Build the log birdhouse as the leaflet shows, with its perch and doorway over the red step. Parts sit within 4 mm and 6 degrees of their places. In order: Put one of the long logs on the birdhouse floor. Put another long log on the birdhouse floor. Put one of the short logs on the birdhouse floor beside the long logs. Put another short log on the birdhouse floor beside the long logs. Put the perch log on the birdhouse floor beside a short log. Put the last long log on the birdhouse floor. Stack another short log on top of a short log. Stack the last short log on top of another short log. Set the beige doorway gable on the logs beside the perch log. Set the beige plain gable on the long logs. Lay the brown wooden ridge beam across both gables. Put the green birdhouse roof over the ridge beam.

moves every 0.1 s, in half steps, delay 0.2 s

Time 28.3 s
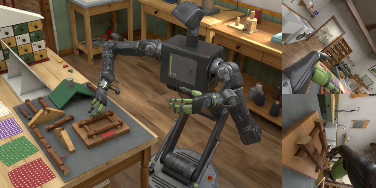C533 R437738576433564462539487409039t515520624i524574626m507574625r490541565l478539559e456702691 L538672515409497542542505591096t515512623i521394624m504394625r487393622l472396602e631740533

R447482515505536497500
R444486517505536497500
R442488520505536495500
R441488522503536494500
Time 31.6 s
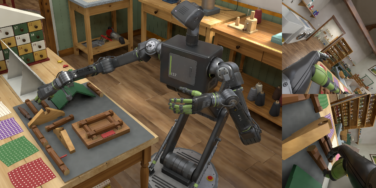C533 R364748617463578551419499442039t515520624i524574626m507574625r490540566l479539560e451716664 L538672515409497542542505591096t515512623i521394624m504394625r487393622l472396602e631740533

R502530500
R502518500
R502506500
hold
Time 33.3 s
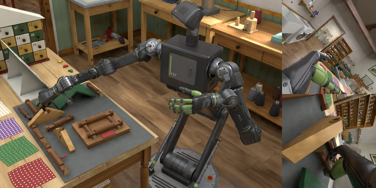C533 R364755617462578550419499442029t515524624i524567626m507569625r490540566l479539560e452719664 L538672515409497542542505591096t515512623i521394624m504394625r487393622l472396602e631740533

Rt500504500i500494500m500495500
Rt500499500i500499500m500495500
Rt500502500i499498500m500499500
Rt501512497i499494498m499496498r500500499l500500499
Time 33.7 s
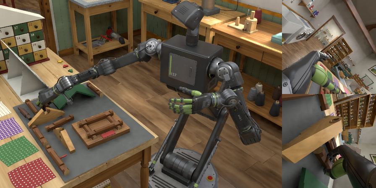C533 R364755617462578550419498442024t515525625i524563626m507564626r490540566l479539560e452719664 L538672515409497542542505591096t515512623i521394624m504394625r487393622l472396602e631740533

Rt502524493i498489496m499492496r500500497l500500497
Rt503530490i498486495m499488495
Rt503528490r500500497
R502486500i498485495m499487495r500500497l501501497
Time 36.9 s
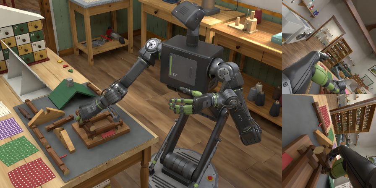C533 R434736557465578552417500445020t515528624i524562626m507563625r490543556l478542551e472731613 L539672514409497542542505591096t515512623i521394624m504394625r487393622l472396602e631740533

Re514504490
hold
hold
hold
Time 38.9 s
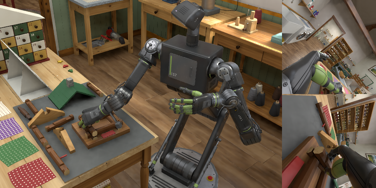C533 R435743556465579551415496447020t515528624i524562626m507563625r490543556l478542551e477737613 L538672514409497542542505591096t515512623i521394624m504394625r487393622l472396602e631740533

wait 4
Rt504527490i497484494
hold
hold
Rt502514497i499492498m499493498
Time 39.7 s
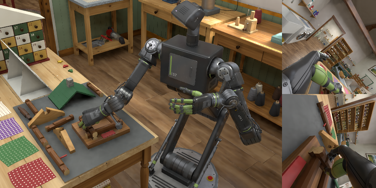C533 R435744557465578551415496447020t515528624i524562626m507563625r490543556l478542551e478737614 L538672514409497542542505591096t515512623i521394624m504394625r487393622l472396602e631740533

Rt500501500i501500500m500500501
Rt500498500i500502500m500502500
Rt500496500i500504500m500504500
Rt500493499i500509499m500508499r500499502l500499501
Ri500509500r500496503l501497503
Rt500498500i500505500r500499505l500499504
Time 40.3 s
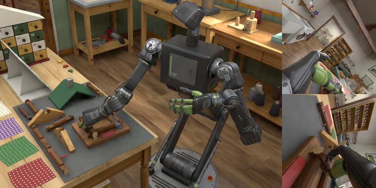C533 R435744557465579551415496447027t515524625i524566626m507566626r490543556l478542551e478737614 L538672514409497542542505591096t515512623i521394624m504394625r487393622l472396602e631740533

Rm500501500r500499504l500499503
R498490502r500502505l500501504
R496474499r500499505l501499504
R492458501498498500500t500501500r500499505l501499504
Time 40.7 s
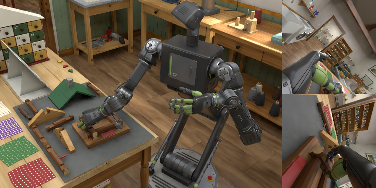C533 R435744557465578551415496447037t515521624i524572626m507572625r490541561l478540555e478737614 L538672514409497542542505591096t515512623i521394624m504394625r487393622l472396602e631740533

R485450503
R475450516494494497500
R467456537491486492500
R467468561490480490500
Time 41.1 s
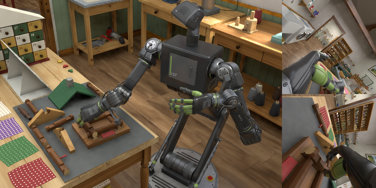C533 R432735557464579550416496446036t515521624i524572626m507572625r490540566l479539559e474733613 L539672514409497542542505591096t515512623i521394624m504394625r487393622l472396602e631740533

R474482579490478488500
R483494586490478486500
R491500584490480488500
R501504577492484490500
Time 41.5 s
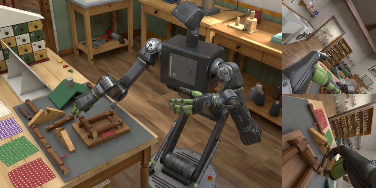C533 R426730570464585538425498434036t515521624i524572626m507572625r490540566l479539559e469737628 L538672515409497542542505591096t515512623i521394624m504394625r487393622l472396602e631740533

R506506570494486491500
R509504563495488491500
R510504557497490493500
R512504549497492493500
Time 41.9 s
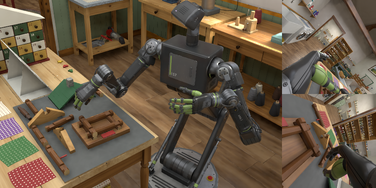C533 R426731586466590528434499425036t515521624i524572626m507572625r490540566l479539559e470742642 L538672515409497542542505591096t515512623i521394624m504394625r487393622l472396602e631740533

R513504541497494493500
R514502533
R516500525500498498500
R513500519
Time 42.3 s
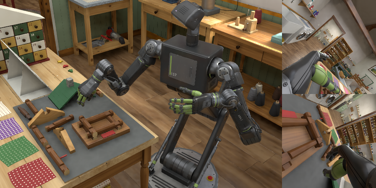C533 R429732596469592524439500421036t515521624i524572626m507572625r490540566l479539559e472744650 L538672515409497542542505591096t515512623i521394624m504394625r487393622l472396602e631740533

R506500509
hold
hold
hold
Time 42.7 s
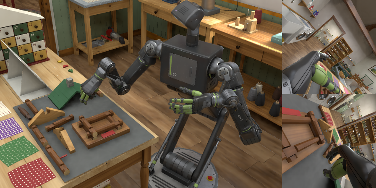C533 R431733599469592524439500421036t515521624i524572626m507572625r490540566l479539559e473745652 L538672515409497542542505591096t515512623i521394624m504394625r487393622l472396602e631740533

hold
R502498500
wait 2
R500498500
hold
B499499499
B495495490
B486488473
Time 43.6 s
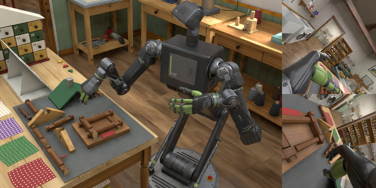C533 R431733599469592524439500421036t515521624i524572626m507572625r490540566l479539559e473745652 L538672515409497542542505591096t515512623i521394624m504394625r487393622l472396602e631740533

B476481456
B469477445
B467475440
B470476444
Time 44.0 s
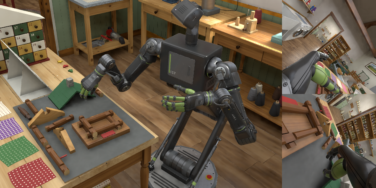C533 R429733621472592528432501427036t515521624i524572626m507572625r490540566l479539559e477745676 L528673527414497551551504586096t515512623i521394624m504394625r487393622l472396602e620739538

B475480455
B484487471
B494495488
hold
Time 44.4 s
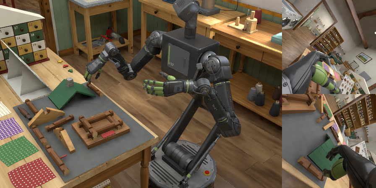C533 R431733661476592531421500439036t515521624i524572626m507572625r490540566l479539559e486745702 L514672553423497564563505577096t515512623i521394624m504394625r487393622l472396602e608740547

hold
hold
hold
hold
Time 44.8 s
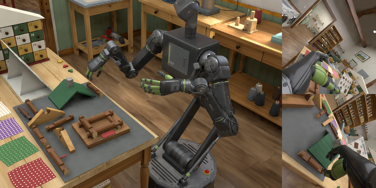C533 R431733661476592532421500439036t515521624i524572626m507572625r490540566l479539559e486745702 L513673552423497564564504577096t515512623i521394624m504394625r487393622l472396602e608739546

hold
hold
R500500500t500501500i500498500m500499500
R500510498t501504500i499497500m500498500
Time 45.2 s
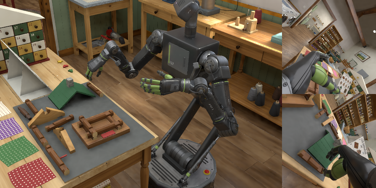C533 R431733662476592531420500439036t515521624i524572626m507572625r490540566l479539559e486745703 L513672553423497564564505577096t515512623i521394624m504394625r487393622l472396602e608739546

R500522498t501511498i499494499m500495499r500500498l500501498
R500532498t501504499i499497499m500498499r500500499l500501500
R500534500t500498500i500501500m499500500r499500500l500500501
R500532500m500502501r500500501
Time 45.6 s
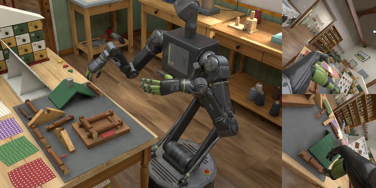C533 R431736662476592531421500439026t515528624i523568625m507569625r490540565l479539558e489747704 L513672553423497564564505577096t515512623i521394624m504394625r487393622l472396602e608740546

R502528500
R502524500
R502518502
R502510502
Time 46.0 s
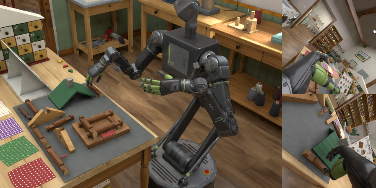C533 R431743661477592531421501439031t515524624i523570625m506570625r490540566l479539560e493749706 L513672553423497564564505577096t515512623i521394624m504394625r487393622l472396602e608740546

hold
hold
hold
hold
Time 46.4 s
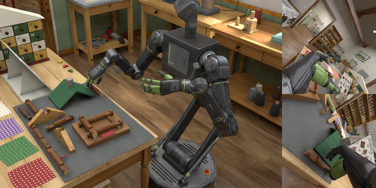C533 R431745661476592531421500439031t515524624i523570625m507570625r490540566l479539560e494749706 L513672553423497564564505577096t515512623i521394624m504394625r487393622l472396602e608740546

R501504504498500502500
R503510509
R503518507
R501522504
R500522500
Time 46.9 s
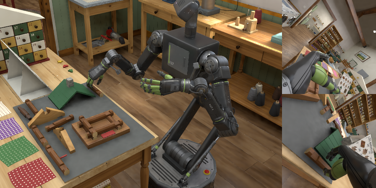C533 R431748662476592531421499439031t515524624i523570625m507570625r490540566l479539560e497750708 L513672553423497564564505577096t515512623i521394624m504394625r487393622l472396602e608740546

R502518500
R502514500
R500510502
hold
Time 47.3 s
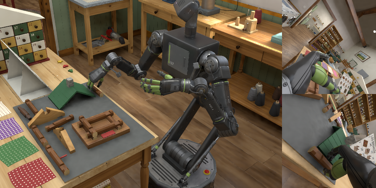C533 R431752662476592531421499439032t515524624i523570625m507570625r490540566l479539560e500751709 L513672553423497564564505577096t515512623i521394624m504394625r487393622l472396602e608740546

hold
R502498500
hold
Rt500505500i500495500m500495500
hold
Ri500494500m500495500
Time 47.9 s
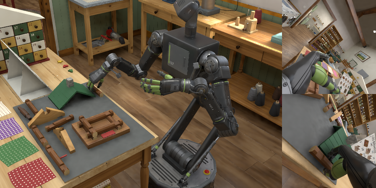C533 R431753662476592531421499439030t515524624i523569626m507569625r490540566l479539560e500752710 L513672553423497564564505577096t515512623i521394624m504394625r487393622l472396602e608740546

Rt500501500i500499500m500494500
Rt500504499i500497499m500497499
Rt501515496i499492498m499494497r500500498l500500498
Rt502525492i499488496m499490495r500500497l501500497
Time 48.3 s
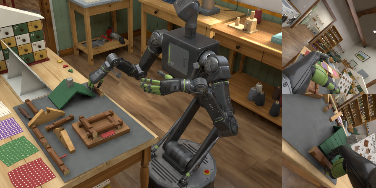C533 R431753662476592531421499439024t515526624i524566626m507564626r490540566l479539560e500752709 L513672553423497564564505577096t515512623i521394624m504394625r487393622l472396602e608740546

Rt503527491i498487496m499489495
R500496500i498486496m500488495r500500497l501501497
R500482500t503526491r500500497
R500464500l500500498
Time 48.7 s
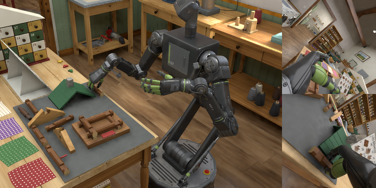C533 R431753662476592531420499439020t515529624i523565625m506564625r490540563l479539557e500752709 L513672553423497564564505577096t515512623i521394624m504394625r487393622l472396602e608740546

R500452500i498485495m499488495r500500497l500500498
R500442500t501509497i499492498m499495499l500500498
R498430498498500500500t501508497i499493498m499495499r500501497l500501498
R500428490498498500500t499489505i501502502m500503504r500500507l500499506
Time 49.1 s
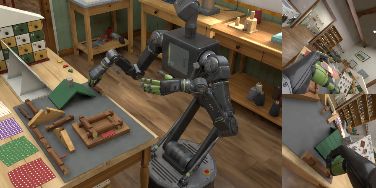C533 R431743662476592531421499439000t516547619i522555623m506553621r490540559l479540554e494749707 L513672553423497564564505577096t515512623i521394624m504394625r487393622l472396602e608740546

R502454488t499491505i501500502m501502504
Rt499493505m501501503
Rt500500502i501496500m501497501
R502498502t500504501i500495500m500495500
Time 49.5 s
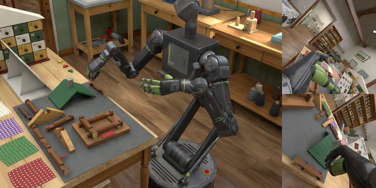C533 R431734660476592530421499439002t515539624i523556626m506555625r490540566l479539559e486745703 L513672553423497564564505577096t515512623i521394624m504394625r487393622l472396602e608740546

Rt501506498i500497499m500497499
R500488500t501516494i498492497m499493496r500500497l500501498
R500472500t503525489i497488495m499488494l501500497
R502456500t502517493i498491497m499492496l501501497
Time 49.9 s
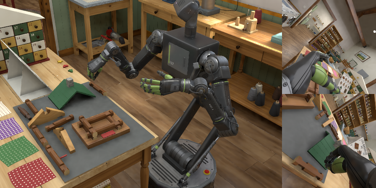C533 R431733661476592530421499439000t515543624i524552625m506551625r490540566l479539560e486745702 L513672553423497564564505577096t515512623i521394624m504394625r487393622l472396602e608740546

R500446500t501507498i499496499m499497499r500500497l501501497e448446531
R500444500t500501500i500499500m498499500r500500497l501500497e437418568
R501448506t500501499m499500500l500500498e446416564
R501454504r500501498l500500498e460432544
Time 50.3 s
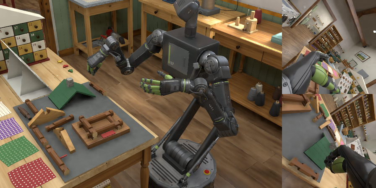C533 R431722660475592530421499438000t516544624i524551626m506550625r491540562l479540556e476734708 L513672553423497564564505577096t515512623i521394624m504394625r487393622l472396602e608739547

R502462502r499501499e472446530
R502474500i499498499r499501499l500501500e483464517
R502486500m500499499e493484507
Rr500501500l500500501
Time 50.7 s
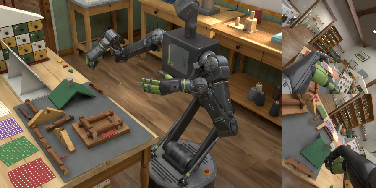C533 R431715661475592530421499438000t515543623i524551626m506551625r490541560l479540554e469721715 L513672553423497564564505577096t515512623i521394624m504394625r487393622l472396602e608740546

hold
hold
R503506505499502494500t500504500m501498500
R505514507498502487500e502496511
R507520507499502484500i499498499e502488523
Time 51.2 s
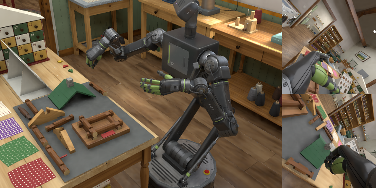C533 R431714661476592530421499438000t515543623i524551625m506551624r490541560l478540555e469721715 L513672553423497564564505577096t515512623i521394624m504394625r487393622l472396602e608740546

R506526511500502480500e503484527
R508532514498502475500r500500501e507486530
R510536514499502473500t500503498e509486530
R511538516499504471500m499498499e509486530
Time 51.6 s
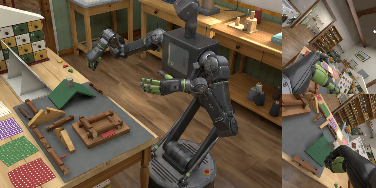C533 R433720663490595530421511440000t515543624i524552625m507551625r490541560l478540555e470718721 L513672553423497564564505577096t515512623i521394624m504394625r487393622l472396602e608740546

R509540516499504471500e509486530
R508538514497504473500e509484530
R508536512496502475500e509482530
R508534512498502479500t501503499e508482526
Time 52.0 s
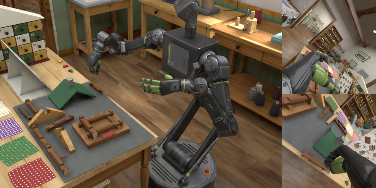C533 R435729666512595529424527441000t515543624i524552625m506550625r490541561l478540555e472715727 L513672553423497564564505577096t515512623i521394624m504394625r487393622l472396602e608739547

R508534512499502482500e506482523
R506534509499502484500e506482521
R505532507498502487500e505480519
R505530505499502492500
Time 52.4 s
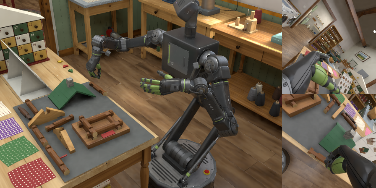C533 R438738668527592528428539442000t515543624i524552625m506550625r490541561l478540555e473711732 L513672553423497564564505577096t515512623i521394624m504394625r487393622l472396602e608740546

R504526503
hold
R502502500
hold
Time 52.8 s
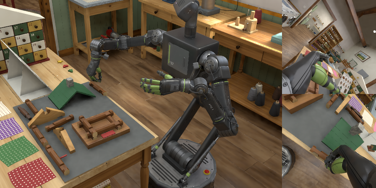C533 R438744669533591527430542443000t516543624i524552625m506550625r490541561l478540555e474710734 L513672553423497564564505577096t515512623i521394624m504394625r487393622l472396602e608740546

hold
hold
R502508498
R505520497500498500500
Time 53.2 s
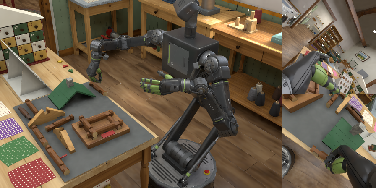C533 R438744669532591527430542443000t516543624i524552625m506550625r490541561l478540555e474710734 L513672553423497564564505577096t515512623i521394624m504394625r487393622l472396602e608740546

R506524499
R504520501
R502516500t501504499
R502512498
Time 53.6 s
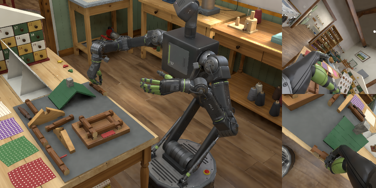C533 R439749669532591527430542442000t516543624i524552625m506550625r490541561l478540555e475712735 L513672553423497564564505577096t515512623i521394624m504394625r487393622l472396602e608740546

hold
R500500500
R496496497
R495494493
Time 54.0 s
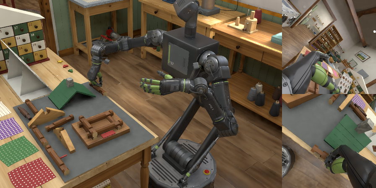C533 R439751669532591527430542442000t516543624i524552625m506550625r490541561l478540555e475712735 L513672553423497564564505577096t515512623i521394624m504394625r487393622l472396602e608740546

R493492493
R491492492
R491494492
R493496493
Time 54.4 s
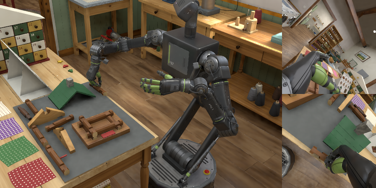C533 R437750667532591527430542442000t516543624i524552625m506550625r490541561l478540555e474713733 L513672553423497564564505577096t515512623i521394624m504394625r487393622l472396602e608740546

R493496493
R492494490
R492494490
R491496492
